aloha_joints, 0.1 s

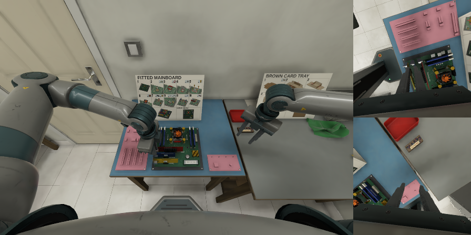R joints 86 67 -101 132 -101 80 -69, 435 -332 173, 0 0 -100, -71 -71 0, 50. L joints 81 31 -103 137 -109 84 10, 380 103 144, 1 0 -100, 99 -14 1, 14. Torso joints 802. Base. Head 0 52. Camera 131 -2 720, 61 0 -79, 0 -100 0
[1.414, 0.541, -1.796, 2.394, -1.897, 1.465, 0.170, 0.11, 1.501, 1.164, -1.762, 2.302, -1.770, 1.399, -1.198, 0.39, 0.802, 0.000, 0.000, 0.000, -0.001, 0.906]

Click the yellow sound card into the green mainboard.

[1.514, 0.730, -1.807, 2.392, -1.802, 1.415, -0.236, 0.34, 1.500, 1.165, -1.762, 2.302, -1.771, 1.398, -1.200, 0.39, 0.802, 0.000, 0.000, 0.000, -0.001, 0.905]
